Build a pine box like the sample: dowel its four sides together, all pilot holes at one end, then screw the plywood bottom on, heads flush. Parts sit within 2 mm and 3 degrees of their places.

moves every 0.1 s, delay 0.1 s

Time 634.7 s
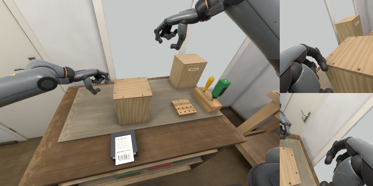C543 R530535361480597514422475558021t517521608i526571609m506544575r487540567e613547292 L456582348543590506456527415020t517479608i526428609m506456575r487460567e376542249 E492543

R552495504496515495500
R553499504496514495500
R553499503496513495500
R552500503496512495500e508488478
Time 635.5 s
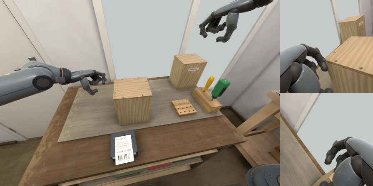C543 R576531363495600508447491584021t517521608i526571609m506544575r487540567e621537273 L454582348546589504460525412020t517479608i526428609m506456575r487460567e376542247 E492543

R552504503499505498500
R549512503499505498500
R543522502498504498500
R535533502498504498500
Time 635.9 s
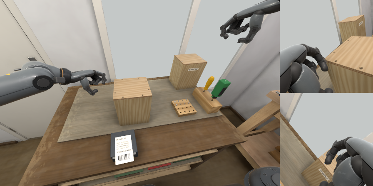C543 R598534365498600506453494588021t517521608i526571609m506544575r487540567e622533266 L454582348546589504460525412020t517479608i526428609m506456575r487460567e376542247 E492543

R527541502499504498500e491468473
R520547501499504498500
R516549501499504499500
R515552501499504499500 L500500500
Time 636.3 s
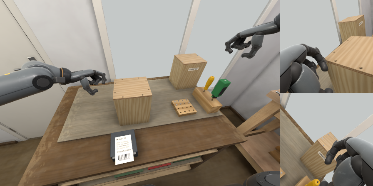C543 R611550366501600504458497591021t517521608i526571609m506544575r487540567e620522256 L454582348546589504460525412020t517479608i526428609m506456575r487460567e376542248 E492543

R515551501499504499500
R513544501500503498500
R509535501500502499500
R505520500
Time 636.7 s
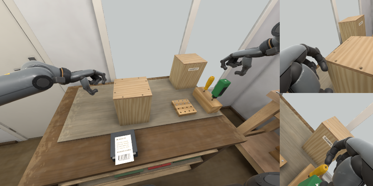C543 R617571366503600502462499593021t517521608i526571609m506544575r487540567e619520255 L454582348546589504460525412020t517479608i526428609m506456575r487460567e376542247 E492543

R501506500500501500500
hold
R499499499
hold
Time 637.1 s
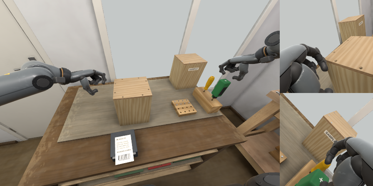C543 R618576366504600502464499593021t517521608i526571609m506544575r487540567e619521255 L454582348546589504460525412020t517479608i526428609m506456575r487460567e376542247 E492543

hold
Rt500498503i500504505m500500504r500500501
Rt500490511i501514513m500502520r500499513
Rt500477515i502527515m500524541r500508537
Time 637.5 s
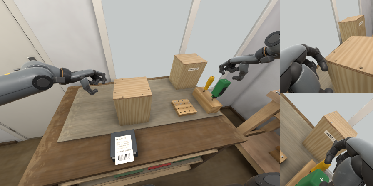C543 R618576366504600502464499593023t517520610i526574612m506544577r487540567e619521255 L454582348546589504460525412020t517479608i526428609m506456575r487460567e376542247 E492543

Rt500472510i502529508m500555543r497544552
Rt500476503m500554528r495561541
Rt500487499m500536510r496553518
Rm500519500r497528501
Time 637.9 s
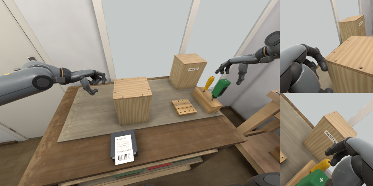C543 R618576366504600502464499593093t517490622i529605624m506595625r484586623e619521255 L454582348546589504460525412020t517479608i526428609m506456575r487460567e376542247 E492543

Rr499514498
hold
hold
hold
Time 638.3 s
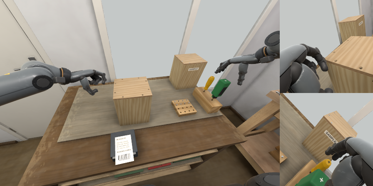C543 R618576366504600502464499593096t517488622i529606623m506607624r482607621e619521255 L454582348546589504460525412020t517479608i526428609m506456575r487460567e376542247 E492543

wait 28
R500503500t500509501i499493501m500496500r500497500
R500507500500501500500t500514501i499488501m500491500r501491500
R500510501t500517501i499485501m500487500r501489500
R500512501500502500500t500514500i499488500m500487500r501490499
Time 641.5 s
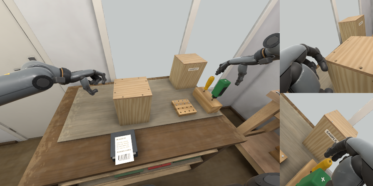C543 R618578366504600502465499594084t517498623i528596625m506601624r483601622e619521255 L454582348546589504460525412020t517479608i526428609m506456575r487460567e376542247 E492543

R500514500500503500500t500514500i499488500m500487500r501490499
R500515500500503499500t500506500i499489500m500488500r501489500
R499516500t500505500i500495500m500488500r501488500
R499516501500502500500t500503500i500496500m500495500r501494500
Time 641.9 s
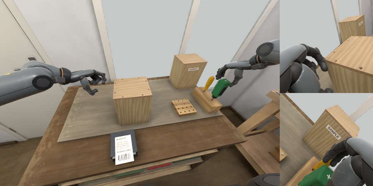C543 R618584366504600502468500595056t517511623i527581625m506585624r484588621e619521256 L454582348546589504460525412020t517479608i526428609m506456575r487460567e376542247 E492543

R500516501t500499500i500499500m500499500r500495500
R500518500t500510500i499493500m500499500r500496500
R500518500t500501500i500499500m500498500r500498500
R500519500t500510500i500495500m500497500r500498500
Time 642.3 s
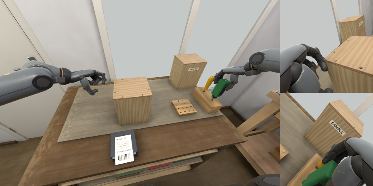C543 R618592367504600502469500595047t517516623i526577625m506581624r484581621e620523257 L454582348546589504460525412020t517479608i526428609m506456575r487460567e376542247 E492543

R500519500t500497500i500502500
R500518500
R500516500t500495500
R500513499t500498500
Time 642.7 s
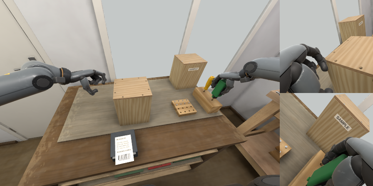C543 R618600367504600502469500595047t517516623i526578625m506579624r484580621e621526258 L454582348546589504460525412020t517479608i526428609m506456575r487460567e376542247 E492543

R500508499
hold
hold
hold
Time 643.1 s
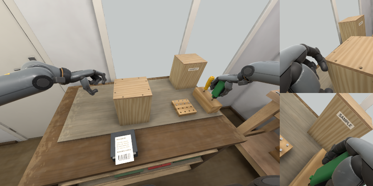C543 R618602367504600502469499595048t517515623i526579625m506579624r484580621e622527259 L454582348546589504460525412020t517479608i526428609m506456575r487460567e376542247 E492543

Rt500504500i500496500m500496500r500496500
Rt500505500i500495500m500495500r500495500
Rt500505500i500495500r500495500
Rt500504500i499495500m500501500r500495500
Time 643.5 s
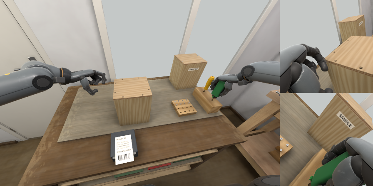C543 R618602367504600502469499595042t517518623i526575625m506576625r485576621e622527259 L454582348546589504460525412020t517479608i526428609m506456575r487460567e376542247 E492543

R501501500t500501500i500498500m500499500r501494500
Rt502520495i499488497m500493498r500497499
Rt504538487i498478494m500488497r500494499
Rt505546480i498472491m500485496r501492498
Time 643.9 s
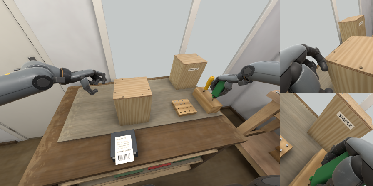C543 R618602367504600502469499595037t517521623i526574625m506575624r485574621e622527259 L454582348546589504460525412020t517479608i526428609m506456575r487460567e376542247 E492543

Rm500486496r501493498
R500501500t506546479i498471490m500484495
hold
hold
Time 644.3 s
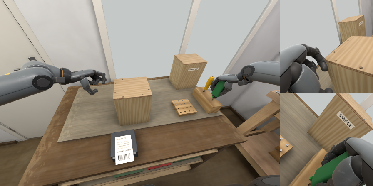C543 R618602367504600502469499595036t517522623i526573625m506574624r485573621e622527259 L454582348546589504460525412020t517479608i526428609m506456575r487460567e376542247 E492543

hold
hold
R500499500
R500492500
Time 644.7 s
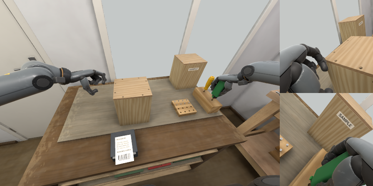C543 R618602367504600502469499595036t517522623i526573625m506574624r485573621e622527259 L454582348546589504460525412020t517479608i526428609m506456575r487460567e376542247 E492543

R500482500
R500469500
R500458499
R499449500
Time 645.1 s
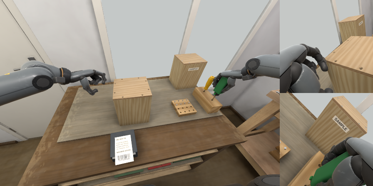C543 R618594367504600502469500595036t517522623i526573625m506574624r485573621e621525257 L454582348546589504459525412020t517479608i526428609m506456575r487460567e376542247 E492543

R499452500
R500472500
R500491500
hold
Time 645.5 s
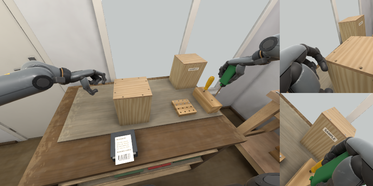C543 R618579367504600502469500595036t517522623i526573625m506574624r485573621e619521255 L454582348546589504460525412020t517479608i526428609m506456575r487460567e376542247 E492543

R500499500
hold
R494499499
R477503501500498499500
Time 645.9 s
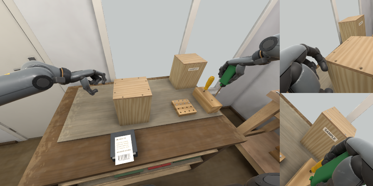C543 R618579367504600502469500595036t517522623i526573625m506574624r485573621e619521255 L454582348546589504460525412020t517479608i526428609m506456575r487460567e376542247 E492543

R461508502501496499500
R454510502501495499500
R454509502501495499500
R455508502501496499500
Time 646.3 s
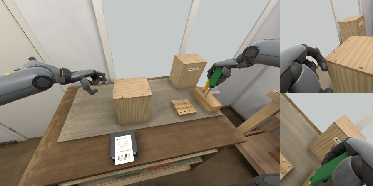C543 R602582368505600503464500593036t517522623i526573625m506574624r485573621e619521256 L454582348546589504460525412020t517479608i526428609m506456575r487460567e376542247 E492543

R458509501501496499500
R465510501501496500500
R475512501
R487513501
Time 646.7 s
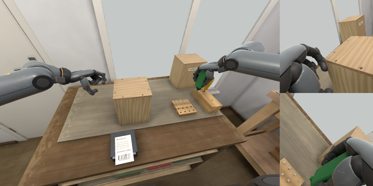C543 R586587368506600504459499591036t517522623i526573625m506574624r485573621e622528260 L454582348546589504460525412020t517479608i526428609m506456575r487460567e376542247 E492543

R495512500501499500500
R499507499
hold
hold
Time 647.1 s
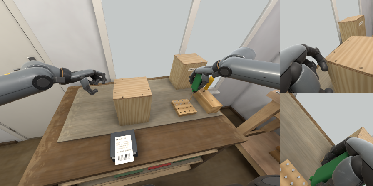C543 R583592369506600505458498591036t517522623i526573625m506574624r485573621e623532261 L454582348546589504460525412020t517479608i526428609m506456575r487460567e376542247 E492543

hold
R501503499
R501507499
R500508499
R500506499
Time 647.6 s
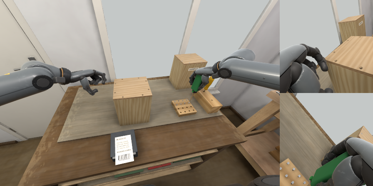C543 R584593368506600505458498591036t517522623i526573625m506574624r485573621e623532261 L454582348546589504460525412020t517479608i526428609m506456575r487460567e376542247 E492543

R500505499
R500505499
R500506499
R500507500
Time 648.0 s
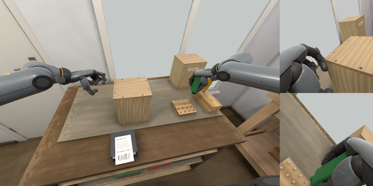C543 R584595369506600505458498591035t517522623i526573625m506574624r485573621e623533262 L454582348546589504460525412020t517479608i526428609m506456575r487460567e376542247 E492543

R501507500
R501505500
R501497499
R501488499
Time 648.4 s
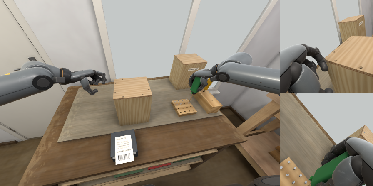C543 R584596369506600505458498591035t517522623i526573625m506574624r485573621e624534262 L454582348546589504460525412020t517479608i526428609m506456575r487460567e376542248 E492543

R500475500
R499465500
R498456499
R496448499
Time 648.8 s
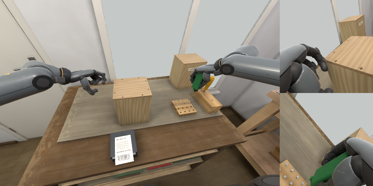C543 R584588368506600505458498591036t517522623i526573625m506574624r485573621e622530260 L454582348546589504459525412020t517479608i526428609m506456575r487460567e376542247 E492543

R492447497
R487447496
R484448495
R484447496
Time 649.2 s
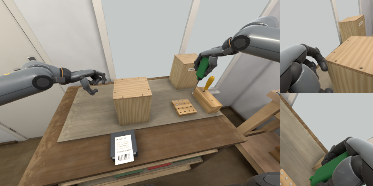C543 R580566367506600505458498591036t517522623i526573625m506574624r485573621e622529261 L454582348546589504460525412020t517479608i526428609m506456575r487460567e376542247 E492543

R484447496
R482449496
R477455494
R471464492
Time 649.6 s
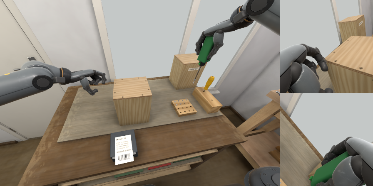C543 R573544365506600505458498591036t517522623i526573625m506574624r485573621e621539273 L454582348546589504460525412020t517479608i526428609m506456575r487460567e376542247 E492543

R463476490
R457486489
R452494488
R448497487
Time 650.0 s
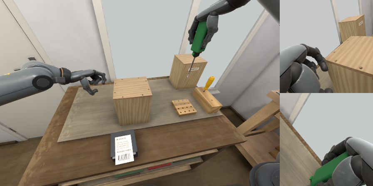C543 R558533361506600504458498591036t517522623i526573625m506574624r485573621e616540286 L454582348546589504460525412020t517479608i526428609m506456575r487460567e376542247 E492543

R447499487
R447499487
R447499486
R447499486
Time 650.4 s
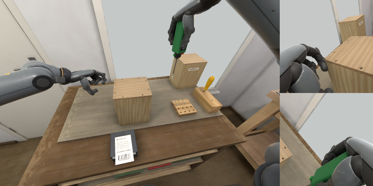C543 R536532356506600504458499591035t517522623i526573625m506574624r485573621e607540297 L454582348546589504460525412020t517479608i526428609m506456575r487460567e376542247 E492543

R447499486
R448499486
R448499486e470483516
R448499486e469477512
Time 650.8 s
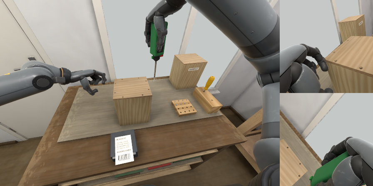C543 R513532350506600504458498591035t517522623i526573625m506574624r485573621e593537308 L454582348546589504459525412020t517479608i526428609m506456575r487460567e376542247 E492543

R448498486e464481513
R447499486e459488514
R448499487e457490512
R450500487e458489508
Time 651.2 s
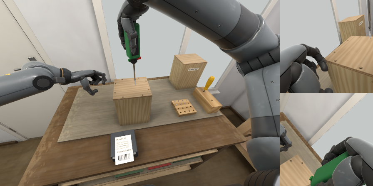C543 R490532345506600504458499591035t517522623i526573625m506574624r485573621e578529314 L454582348546589504459525412020t517479608i526428609m506456575r487460567e376542247 E492543

R457501489
R467503490
R482507494
R494510498
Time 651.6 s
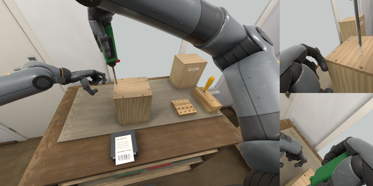C543 R472533340506600504458499591035t517522623i526573625m506574624r485573621e562526317 L454582348546589504460525412020t517479608i526428609m506456575r487460567e376542247 E492543

R500507500
hold
hold
hold
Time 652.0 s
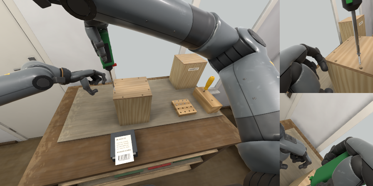C543 R470537339505600504458498591035t517522623i526573625m506574624r485573621e561527317 L454582348546589504460525412020t517479608i526428609m506456575r487460567e376542247 E492543

hold
hold
R501502500
R500505499
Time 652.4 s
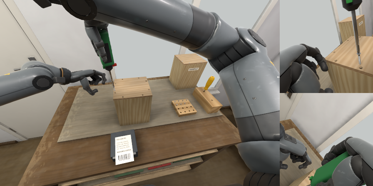C543 R470537339505600504458498591035t517522623i526573625m506574624r485573621e561527317 L454582348546589504460525412020t517479608i526428609m506456575r487460567e376542247 E492543

R500507499
R500508499
R501508499
R501507500
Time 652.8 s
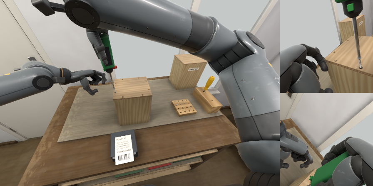C543 R470540339505600504458498591035t517522623i526573625m506574624r485573621e562529318 L454582348546589504460525412020t517479608i526428609m506456575r487460567e376542247 E492543

hold
R500501499
hold
hold
